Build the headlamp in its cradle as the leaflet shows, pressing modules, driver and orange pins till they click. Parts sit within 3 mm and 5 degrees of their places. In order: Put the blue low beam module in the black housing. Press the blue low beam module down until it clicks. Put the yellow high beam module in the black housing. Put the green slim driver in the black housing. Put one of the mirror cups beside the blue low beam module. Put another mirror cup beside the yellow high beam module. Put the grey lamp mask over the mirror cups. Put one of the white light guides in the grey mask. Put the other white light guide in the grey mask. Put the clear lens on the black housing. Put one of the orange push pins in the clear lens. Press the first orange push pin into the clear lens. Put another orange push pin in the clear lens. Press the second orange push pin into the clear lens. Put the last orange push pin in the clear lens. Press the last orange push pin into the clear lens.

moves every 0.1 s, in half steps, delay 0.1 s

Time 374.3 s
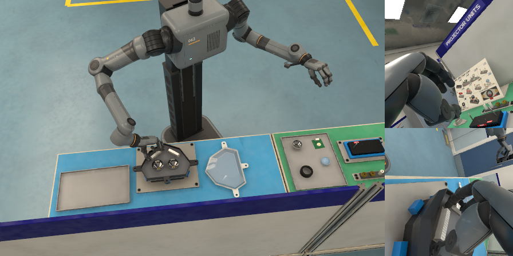C556 R451846451533588466579493561045t517504624i527588625m506543570r487542561e387780528 L655805527546562436464579550031t517477623i526429625m506430624r487460567e564812630

Rr500499505
hold
hold
R500484500
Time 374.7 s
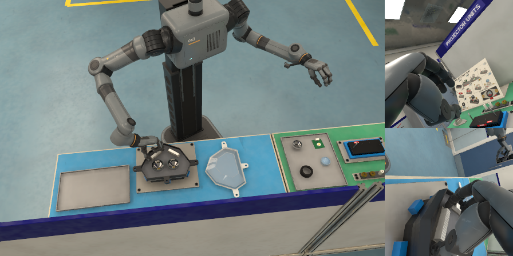C556 R451846451533588466579493561044t517505624i527587625m506543574r487541566e387780528 L655805527546562436464579550031t517477623i526429625m506430624r487460567e564812630

R500470500m500500501
R500466500t500501500
R500470500
R499482499
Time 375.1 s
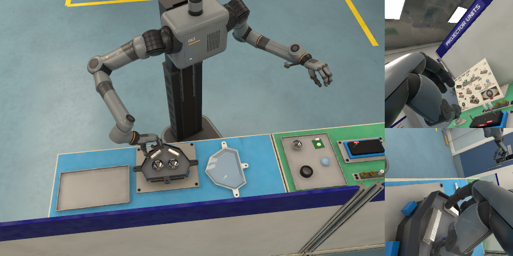C556 R451839451533588466579493561043t517505624i527587625m506543575r487541566e386778529 L655805528546562436464579550031t517477623i526429625m506430624r487460567e564812630

R500494500
hold
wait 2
Rt500498500i500503500m500500504
Rt499493500i501509500m500503520
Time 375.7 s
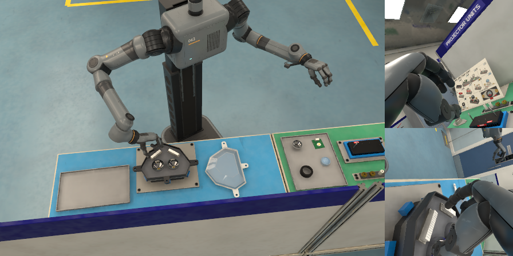C556 R451838451533588466579493561043t517506624i527587625m506543576r487541566e386778529 L655805527546562436464579550031t517477623i526429625m506430624r487460567e564812630

Rt500486499i501512500m500524541
Rt500484498i502516498m500555543
Rt500488498m500554528
Rm500536510
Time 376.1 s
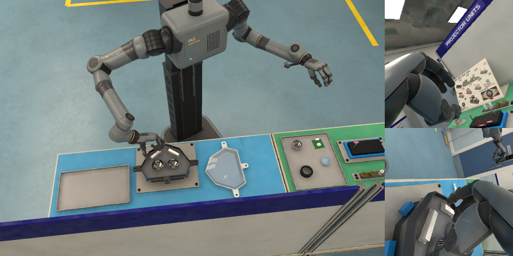C556 R451838451533588466579493561090t517490622i529604624m506588624r487541566e386778529 L655805527546562436464579550031t517477623i526429625m506430624r487460567e564812630

Rm500519500
hold
Rm500506499
hold
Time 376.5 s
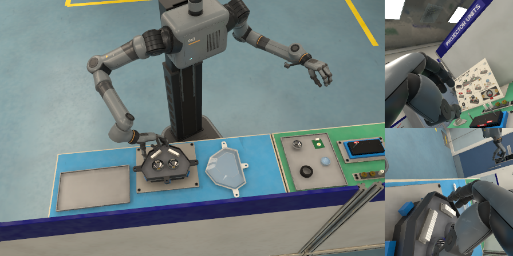C556 R451838451533588466579493561096t517487622i529606623m506607624r487541566e386778529 L655805527546562436464579550031t517477623i526429625m506430624r487460567e564812630

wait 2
Le509490513
Le519478526
Le521474529
Rt500503501i500497501m500497500 Lt500503500i500498500m500497500e519478523
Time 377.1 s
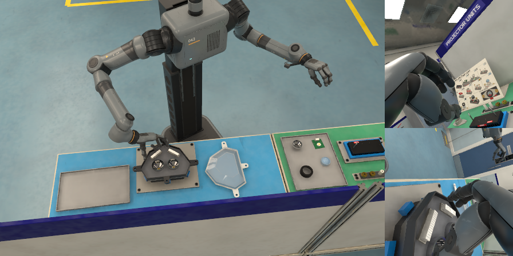C556 R451838451533588467579493561096t517487622i529606623m506607624r487541566e386778529 L655805527546562436464579550031t517477623i526429625m506430624r487460567e567808635

R513500496t500501500i500499500m500499500 L485504492501498504500t500508500i501492500m500492500
R529500490m500499500 L464510479502496509500t500513500i501487500m500487500
R547500484503500503500i500501500e506498462 L442516466504494510500t500517500i502484500m500484500e577404554
R563500480504500504500e509498448 L427524459506492516500t500518500i502483500m500482500e585404531
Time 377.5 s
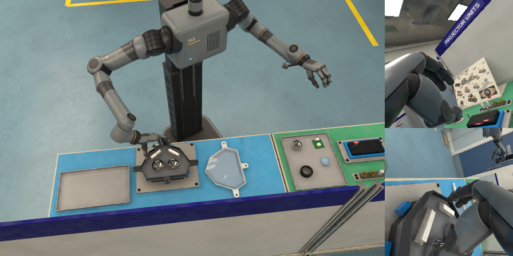C556 R455838450533588467579493561096t517489622i529605624m506605624r487541566e387778525 L650806524545564438460577550050t517486623i527419625m506420624r487460567e578794644

R576500476504500504500e517504441 L420532454508488520500t500515501i502483500m500482500e576432501
R582500474504500504500e524508437 L414534451509488522500t500517499i502484499m500483500e562470476
R585500474504500502500e528512436 L413532452509488522500e543506461
R583500475504500502500 L411530454510488520500e526532449
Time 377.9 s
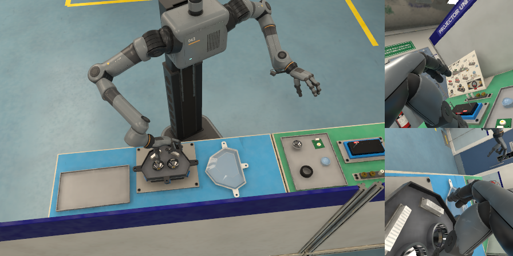C556 R472839445530591470579494561096t517488622i529605624m506605624r487541566e392780511 L631814514539574445445567550093t517507623i529397624m506398625r487460567e591787641

R583500475504500504500 L413528452509488519500e513552440
R585500474504500504500 L412528451508490520500e499566431
R588500474503500503500 L412530448509490522500e488572424
R586500476503500503500 L412530448509490522500e477572418
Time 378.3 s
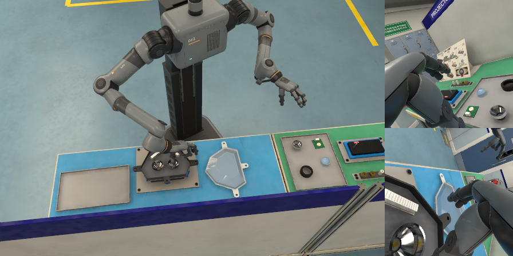C556 R490839440527592473579494560096t517488622i529605624m506605624r487541566e402784497 L612821504532582453431554549096t517511622i529395624m506395624r487460567e591800626

R585500474504500504500 L412528451509490522500e467568416
R583500475504500504500 L413530452508488520500e460562415
R586498476503500503500 L412530451508488520500e453554413
R586500476503500503500 L412530451509490522500e449544414
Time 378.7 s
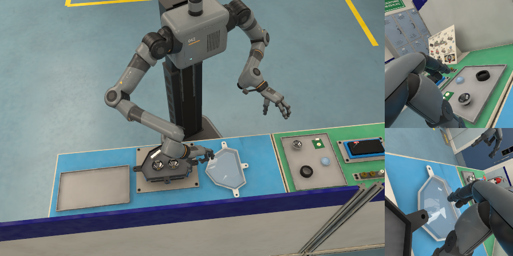C556 R509839434524594476580495560096t517488622i529605624m506605624r487541566e417788485 L592828494522589461420540545096t517511622i529395624m506395624r487460567e583814607

R586500476503500503500 L412530451507490523500e446536417
R583500475504500504500 L413530449506490522500
R583500475504500504500 L414530451508490520500
R586498476503502503500 L412530451509490522500e445512423
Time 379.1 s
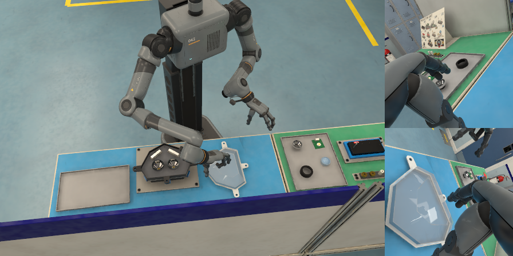C556 R527840428521596479580496560096t517488622i529605624m506605624r487541566e435790476 L572835483510594467411523540096t517511622i529395624m506395624r487460567e570821589

R583502475503502503500 L412532451509490522500e474498418
R582508477503500503500 L414532451508490520500e474492421
R569526480503500503500 L420534454508490520500e456494434
R547546487501500501500 L424538458508490520500e446494447
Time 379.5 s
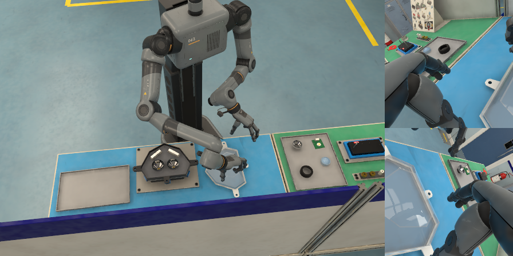C556 R545841423518597482580496560096t517488622i529605624m506605624r487541566e455788472 L553842472498596473406507533096t517511622i529395624m506395624r487460567e562820573

R523550493 L445542472505494514500e460496469
R507538499 L472540487
R501522501 L493528498500500503500
L501512501
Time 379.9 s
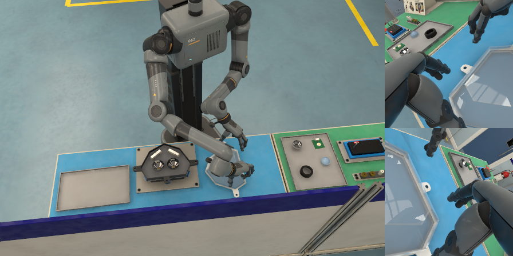C556 R550851422517597483580496560096t517488622i529605624m506605624r487541566e462789473 L543851467491597476404498529096t517511622i529395624m506395624r487460567e556819569

hold
hold
R497500500
hold
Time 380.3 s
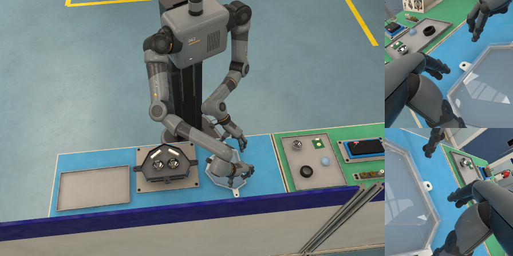C556 R550851422517597482580497560096t517488622i529605624m506605624r487541566e462790473 L543852467490597476404498529096t517511622i529395624m506395624r487460567e556819569

R500500500
hold
hold
hold
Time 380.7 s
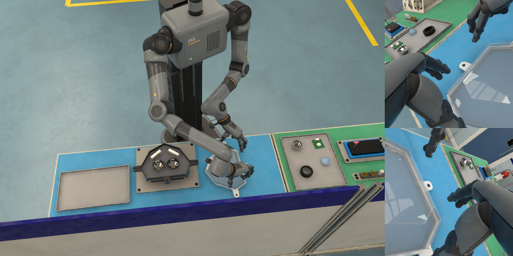C556 R550851422517597482580497560096t517488622i529605624m506605624r487541566e462790473 L543852467490597476404498529096t517511622i529395624m506395624r487460567e556819569

hold
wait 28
R499514499 L500514500
R499528499 L503528500500498500500
R500536500 L503534500
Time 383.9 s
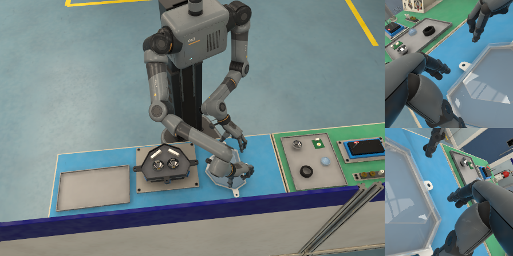C556 R550853421517597482580497560096t517488622i529605624m506605624r487541566e463790473 L543854467490597476404498529096t517511622i529395624m506395624r487460567e556820569

R501536499 L500536500
R501532499 L500534500
R500526500 L500528500
R499516501 L500516503
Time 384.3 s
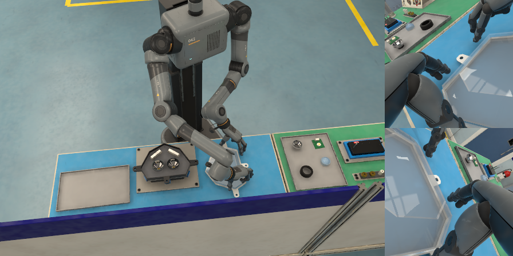C556 R550860421517597482580496560096t517488622i529605624m506605624r487541566e467791474 L544861467491597476404498528096t517511622i529395624m506395624r487460567e556820570

L499506501
hold
Rt500509502i500498501m500497500 L500500500t500498500i499506501m500503500
Rt500515502i499492501m500491500 Lt500493501i499511501m500509500
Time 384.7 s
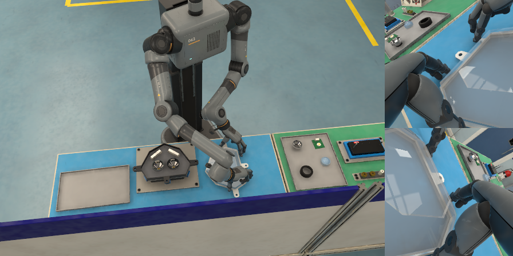C556 R550862421518597482580497560096t517489622i529605624m506605624r487541566e467791475 L543862467491597476404498528096t517511622i529395624m506394624r487460567e556820570

Rt500517501i499489501m500488500 Lt500489501i499514500m500513500
R500500500t500504501i499488500m500488500 Lt500486501i499508500m500513500
R500500500i500501500 Lt500498500i500496500m500512500
Rt501508501i500497501m500500501 Lt501492501i500504501m500499500r500500499
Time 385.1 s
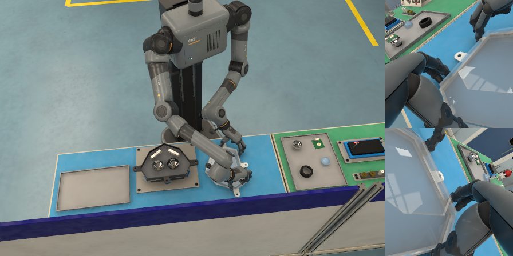C556 R550862421517597482580497560080t516498623i528596624m506592624r487541566e467791475 L543862467491597476404498528082t516504623i528404624m506408624r487460567e556820570

Rt502518501i500497501m500499500r500500497 Lt501488502i499510501m500500501r500500497
Rt501521500i499491501m500497500 Lt502481502i499514501m500502500
R501500501501500501500i499490502r500500497 Li499512501m500505500r500500497
Rt502518500i499487502m500495500r500500497 Lt502480501i499514501m500507500r500500497
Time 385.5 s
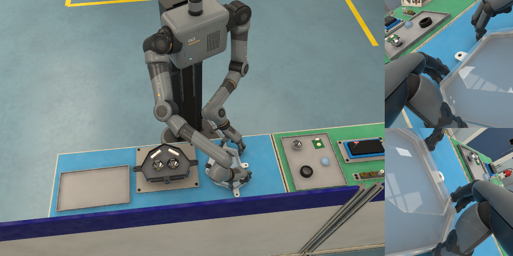C556 R550862421517597482580497560075t515503624i528599624m506590625r487541564e467791475 L543862467491597476404498528079t516503623i528404625m506409625r487460564e556820570

Rt503518500i499485502m500496500r500500497 Lm500505500r500500497
Lm500504500r500500497
Rt504518500r500500497 Lr500500497
R500496503 L499498499
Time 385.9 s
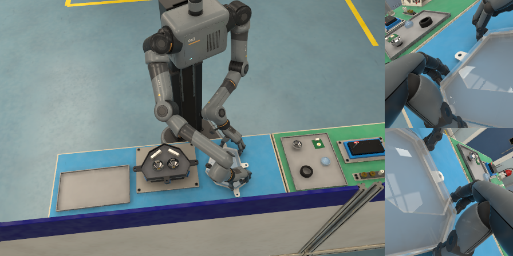C556 R550862421517597482580497560074t515503624i528598625m506588625r487541561e467791474 L544862467491597476404498528078t516502623i528405625m506411625r487460560e556820570

R500480503 L500482500r500499497
R501462501r500501498 L501462499e507498496
R499446501 L500446497497502500500e509498492
R494436500500502500500 L499434499t504481501i499514501r500499499e505496490
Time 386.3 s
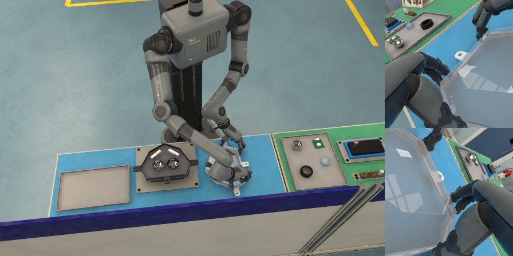C556 R550856421517597482580497560074t515503624i528598625m506588625r487541558e464790473 L544857467491597476404498528078t515502623i528405625m506411625r487459557e557820570

R483424499500508500500r500501499 L494420497500508500500
R466414496500514500500 L489412494500516500500
R441418492500524500500 L481414491500526500500
R416428488501534499500 L472422485500534500500
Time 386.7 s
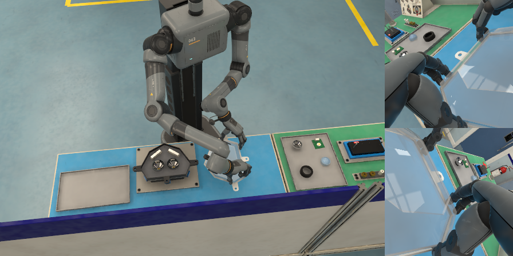C556 R545839420515597480585497553074t515503624i528598625m506588625r486542557e450788472 L542841466489597477407498536078t516502623i528405625m506411625r487458557e557819567

R393446487501544499500 L464440479500544500500e531486472
R379464489500550500500 L457460471499550499500e554478464
R374480493501552501500 L453478467499554499500e564470460
R376492497501552501500 L451488464499554501500e566460456
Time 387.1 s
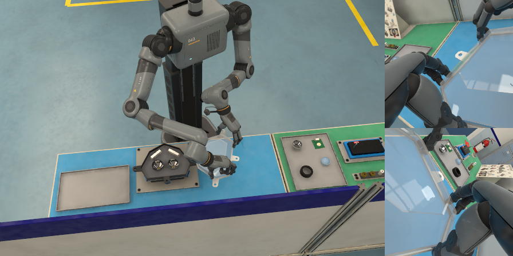C556 R520829417508597476598497521074t515503624i528598625m506588625r486542557e424787480 L534830462483597482424499565078t516502623i528405625m506411625r487458557e567814560

R374502501500552500500 L448496461500554503500e562452452
R374506507500552500500t505519499 L442500458500554503500e553446446
R374506510501552501500 L435500456499554501500e542440440
R376506513503552500500 L434500455499554501500e520444441
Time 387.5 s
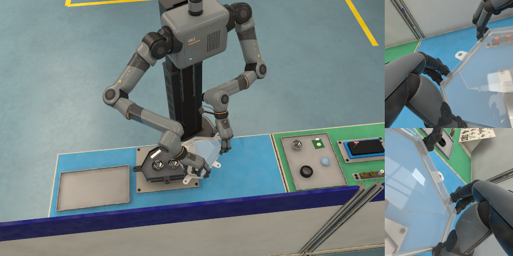C556 R492829417498597475598497482074t515502624i528598625m506588625r486542557e403783495 L522830453476597490456498590078t516502623i528405625m506411625r487458557e578803548

R377506517501554499500 L430500453500554503500e493454444
R379506521500554500500e452502593 L424502450500552503500
R381506524499554501500e465514595 L417502451499552501500t505481501r500499500
R384506527501554501500e476518592 L414502451499552501500
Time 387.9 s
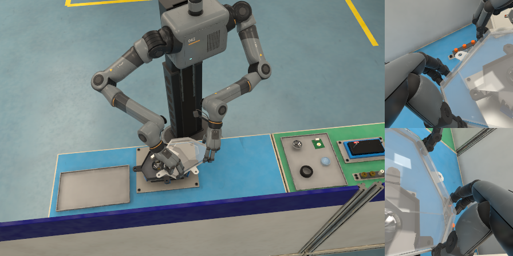C556 R465830421490597478583496445074t515502623i528597625m506587625r486542557e391782515 L506831443474597501494497600078t515502623i528405625m506411625r487458557e574793536

R391512529501552501500 L414508454499552501500
R404520528500546500500 L417518459499546501500e436438445
R440530520500530500500 L444528475499528501500e455448460
R476536509500514503500 L476530489499512501500e477472481
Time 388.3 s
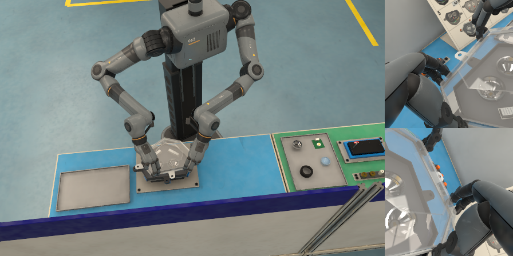C556 R443833427483597483559496420074t515502623i528597625m506587625r486542557e390786531 L489834434476597510530498595078t517503623i528405625m506411625r486457557e561781524

R497526503 L494522497e492492494
R503510500500502500500
hold
hold
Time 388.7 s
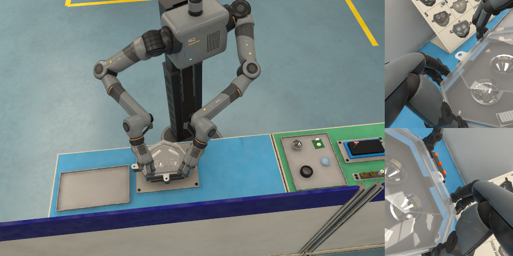C556 R441837428482597483557496418074t515502623i528597625m506587625r486542557e390787532 L488838433476597510533498594078t517503623i528405625m506411625r486457557e560780524

R498512504 L496508504501500499500
R500522506501502499500 L497516506500500497500e497496497
R501526504 L498520504e499492496
R503522500 L500518503500500500500e497494497
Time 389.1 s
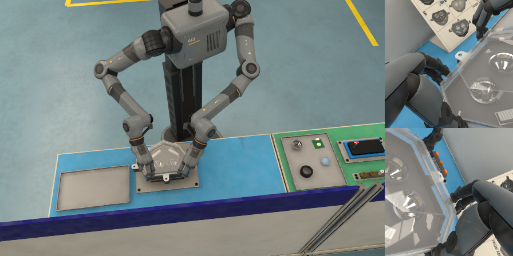C556 R441839429482597484556496417074t515502623i528597625m506587625r486542557e391789534 L487840433478597510533498594078t517502623i528405625m506411625r486457557e560779523

R503520500 L500516503e497496497
R501518501 L500514503e497496497
R501512501 L499510501
L497504503
